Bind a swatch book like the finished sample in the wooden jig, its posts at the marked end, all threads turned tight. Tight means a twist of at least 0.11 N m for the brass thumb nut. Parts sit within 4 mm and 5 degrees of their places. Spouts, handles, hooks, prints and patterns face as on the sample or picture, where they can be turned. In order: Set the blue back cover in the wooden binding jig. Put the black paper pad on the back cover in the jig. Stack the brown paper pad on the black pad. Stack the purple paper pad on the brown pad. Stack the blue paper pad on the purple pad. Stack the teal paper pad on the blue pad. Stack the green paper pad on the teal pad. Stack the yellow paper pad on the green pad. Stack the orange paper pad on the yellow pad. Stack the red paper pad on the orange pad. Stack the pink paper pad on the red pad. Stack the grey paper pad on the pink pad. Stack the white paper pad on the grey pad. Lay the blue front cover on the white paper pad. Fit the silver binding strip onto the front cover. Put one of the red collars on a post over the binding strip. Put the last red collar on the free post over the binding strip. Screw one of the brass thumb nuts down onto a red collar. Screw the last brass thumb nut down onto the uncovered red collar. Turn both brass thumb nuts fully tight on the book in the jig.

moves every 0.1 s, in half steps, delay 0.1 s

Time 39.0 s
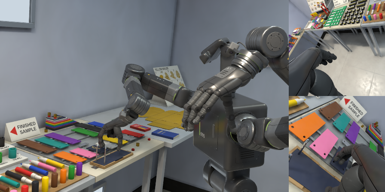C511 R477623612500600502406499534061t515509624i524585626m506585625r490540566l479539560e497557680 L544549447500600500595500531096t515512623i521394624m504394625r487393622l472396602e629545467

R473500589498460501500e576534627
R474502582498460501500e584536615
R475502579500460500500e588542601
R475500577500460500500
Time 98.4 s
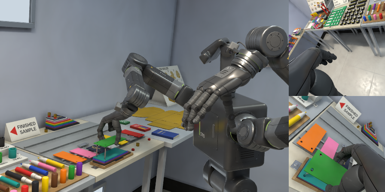C511 R478614596500600500414500551053t516513624i524581625m506581625r490543556l478542550e495544658 L544549447500600500595500531096t515512623i521394624m504394625r487393622l472396602e629545467

R501506502
R501504502
hold
hold
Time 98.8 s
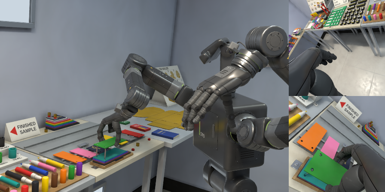C511 R478615596500600500414500551053t516513624i524581625m506581625r490543556l478542550e495545658 L544549447500600500595500531096t515512623i521394624m504394625r487393622l472396602e629545467

hold
Rt500514499
R501500502
R501508502
R502518504
R502528504
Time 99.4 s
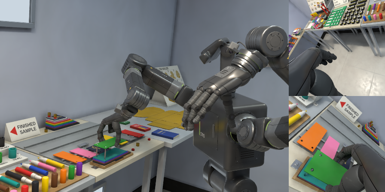C511 R478617596500600500414500551053t515512625i524581625m506581625r490543556l478542550e494546658 L544549447500600500595500531096t515512623i521394624m504394625r487393622l472396602e629545467

R501534502500498500500
R501536502
R499530503t500511499i499495500m500495499
R501524502t500504500i500498500m500498500e496506496
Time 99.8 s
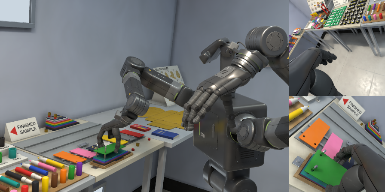C511 R478623596500600500413500550053t515512625i524581625m506581625r490543556l478542550e493549657 L544549447500600500595500531096t515512623i521394624m504394625r487393622l472396602e629545467

R501516502t500499500i500501500m500501500
R501508502t500499500i500501500m500501500
R503504501t500498500i500502500m500502500
R501502502t500498500i500502500m500503500
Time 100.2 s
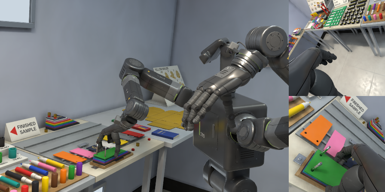C511 R478627596500600500413500550057t515511625i524582625m506583626r490543556l478542550e492550656 L544549447500600500595500531096t515512623i521394624m504394625r487393622l472396602e629545467

Rt500498500i500502500
Rr500499502l500499501
Rr500498504l501498505
Rr500499503l500498504
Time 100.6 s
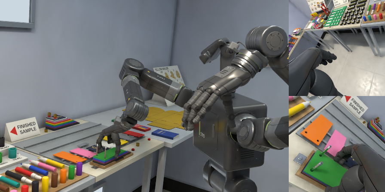C511 R478627596500600500413500550061t515509625i524584625m506585626r490542557l478541551e492550656 L544549447500600500595500531096t515512623i521394624m504394625r487393622l472396602e629545467

R502488504500498500500r500499506l501498506
R502466504500494500500
R503456514500484500500r500499505l501500504
R503464534500472500500r500500502l500500502
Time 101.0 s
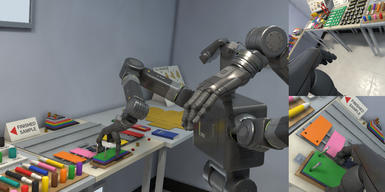C511 R478623596500600500412500547061t515509625i524584625m506585626r490541563l479539557e494548659 L544549447500600500595500531096t515512623i521394624m504394625r487393622l472396602e629545467

R503482552500462500500r500500502l500500502
R503496561500458500500
R505504560500458500500e536516600
R505506555500460500500e542518598
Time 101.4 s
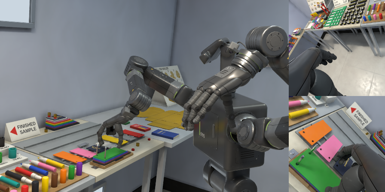C511 R479620606500600500403500523061t515509625i524584625m506585626r490541566l478539560e500549678 L544549448500600500595500531096t515512623i521394624m504394625r487393622l472396602e629545467

R503504552500460500500e547526595
R502504550500458500500e554534596
R502504550498458501500
R502506550498460501500
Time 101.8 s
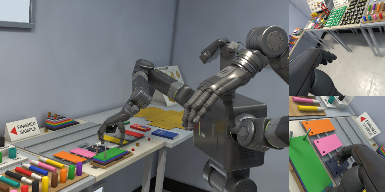C511 R479621616500600500400500494061t515509625i524584625m506585626r490541566l478539560e510556698 L544549447500600500595500531096t515512623i521394624m504394625r487393622l472396602e629546467

R504504549500458500500
R503504547500458500500e572566574
R503504547500458500500
R502506550500458500500
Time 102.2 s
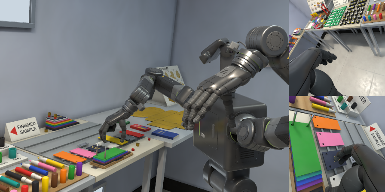C511 R480622626500600500406499465061t515509625i524584625m506585626r490541566l478539560e525568713 L544549448500600500595500531096t515512623i521394624m504394625r487393622l472396602e629545467

R502504550500458500500
R501504551500458500500
R502504553500458500500
R502506555500458500500
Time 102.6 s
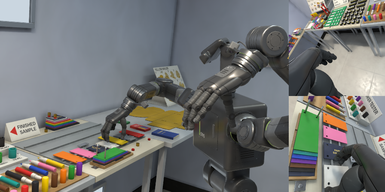C511 R481623636500600499420499440061t515509625i524584625m506585626r490541566l478539560e539579721 L544549448500600500595500531096t515512623i521394624m504394625r487393622l472396602e629545467

R502508559500458500500
R502508564501458502500
R502506564501462502500
R503506556502470499500
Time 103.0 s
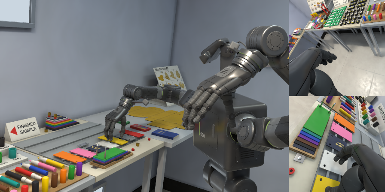C511 R481625648500600499440499420061t515509625i524584625m506585626r490541566l478539560e550586724 L544549448500600500595500531096t515512623i521394624m504394625r487393622l472396602e629545467

R502504539502480499500e519522502
R501502520e506516499
Re503502501
hold
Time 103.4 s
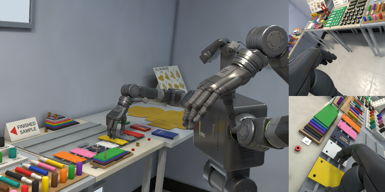C511 R482626655500600499450499413061t515509625i524584625m506585626r490541566l478539560e552588724 L544549448500600500595500531096t515512623i521394624m504394625r487393622l472396602e629546467

hold
hold
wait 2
R497500499
hold
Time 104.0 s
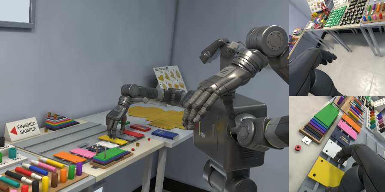C511 R482626655500600500450500413061t515509625i524584625m506585626r490541566l478539560e552588724 L544549448500600500595500531096t515512623i521394624m504394625r487393622l472396602e629545467

hold
hold
R499514498
R499526498500498500500
R499532498
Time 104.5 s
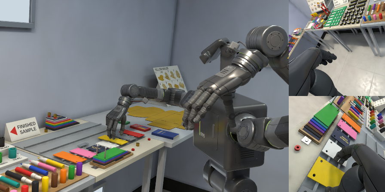C511 R482628654500600500450500413061t515509625i524584625m506585626r490541566l478539560e552588724 L544549448500600500595500531096t515512623i521394624m504394625r487393622l472396602e629545467

R500528500t500502500i500497500m500497500
R498518501t500504500i500495500m500495500
Rm500495500
Rt500504500i500495500m500495500
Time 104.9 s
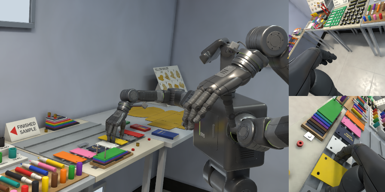C511 R482632655500600500451500413056t515510625i524582625m506582626r490541566l478539560e552587724 L544549448500600500595500531096t515512623i521394624m504394625r487393622l472396602e629545467

Rt500499500i500499500m500499500
Rt500505500i499498500m500497499l501500499
R498496501t501511499i499496500m500496499r500500497l501500497
R497476499500504500500t501514499i499494500m500494499
R498456496500510500500r500500497
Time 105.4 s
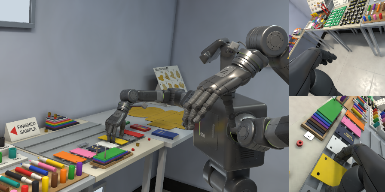C511 R482631655500600500450500413054t515512625i523581626m506580625r490541564l479539557e552587724 L544549448500600500595500531096t515512623i521394624m504394625r487393622l472396602e629545467

R498448483500522500500t501514498i500492499m500492498r500500497l501501497
R497452468500534500500
R495464453500540500500r500500497
R496478446500542500500t500514499r500501497l500500498
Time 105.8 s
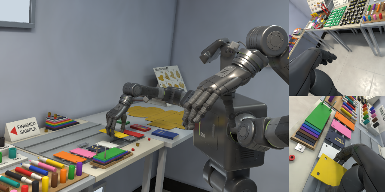C511 R481622649500600500433500425053t515511624i524579625m507580625r490540561l479540555e549585723 L545549448500600500595500531096t515512623i521394624m504394625r487393622l472396602e629545467

R495488445500542500500
R496490446500542500500m499494499r500501497l500500498
R497490448500542500500
R498490450498542501500
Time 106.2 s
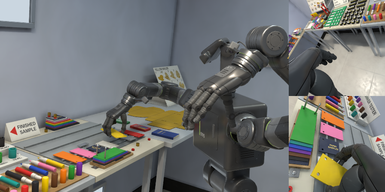C511 R481619638500600500415500448053t514511624i524579625m506580625r490541558l479540552e538578720 L544549448500600500595500531096t515512623i521394624m504394625r487393622l472396602e629545467

R496490451498542501500r500501498l500501499e431448465
R496492451500542500500e424440455
R495492453500544500500e422438447
R497492453500544500500e422440436
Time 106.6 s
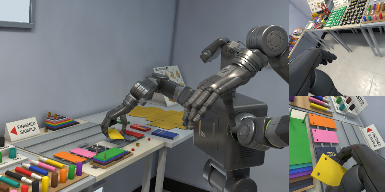C511 R480618628499600500403499475053t514511624i524579625m506580625r490542556l478541551e523567712 L544549448500600500595500531096t515512623i521394624m504394625r487393622l472396602e629545467

R497490453500542500500e425440425
R497490453499542498500e431440418
R496490451499542498500e434446412
R495488449500542500500
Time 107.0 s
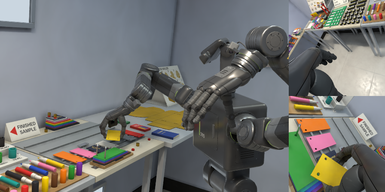C511 R479616618500600500400500504053t514511624i524579625m506580625r490542556l478541551e509555696 L544549448500600500595500531096t515512623i521394624m504394625r487393622l472396602e629545467

R498490445500542500500
R498490445500542500500
R495488440500542500500
R495488436500542500500
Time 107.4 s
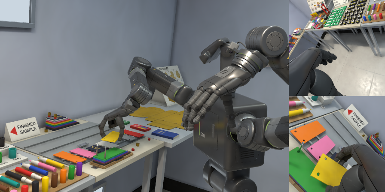C511 R478614607500600501406500533053t514511624i524579625m506580625r490542556l478541551e499548675 L544549447500600500595500531096t515512623i521394624m504394625r487393622l472396602e629545467

R498488441498534501500
R498490452498524501500e486484431
R498492474500512500500
R499496494500504500500
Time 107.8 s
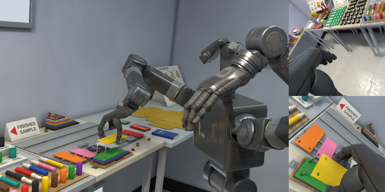C511 R478612596500600501413499550053t514511624i524579625m506580625r490542556l478541551e495545660 L544549447500600500595500531096t515512623i521394624m504394625r487393622l472396602e629545467

hold
hold
hold
hold
hold
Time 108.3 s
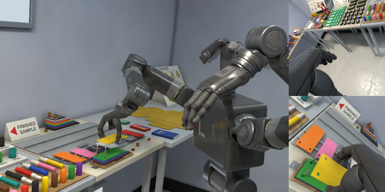C511 R478612597500600500413500550053t514511624i524579625m506580625r490542556l478541551e495545660 L544549448500600500595500531096t515512623i521394624m504394625r487393622l472396602e629545467

R502498504
hold
hold
hold
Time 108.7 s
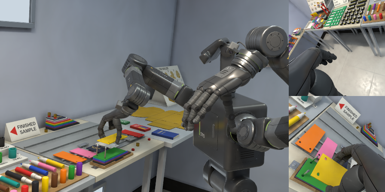C511 R478612597500600500413500550053t514511624i524579625m506580625r490542556l478541551e495545660 L544549447500600500595500531096t515512623i521394624m504394625r487393622l472396602e629545467

R495500494
R491502487500502500500
R489504483
R489504483
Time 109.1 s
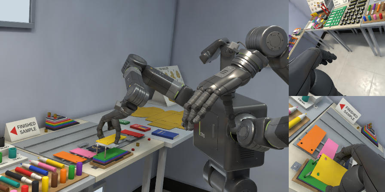C511 R476613594500600500414500550053t514511624i524579625m506580625r490542556l478541551e494545658 L544549447500600500595500531096t515512623i521394624m504394625r487393622l472396602e629545467

R495504489
R499504498
R501504502
R500506504
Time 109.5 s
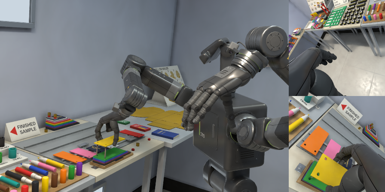C511 R476614593500600500414500550053t514511624i524579625m506580625r490542556l478541551e494546656 L544549447500600500595500531096t515512623i521394624m504394625r487393622l472396602e629545467

R499506503
R501506502
hold
hold
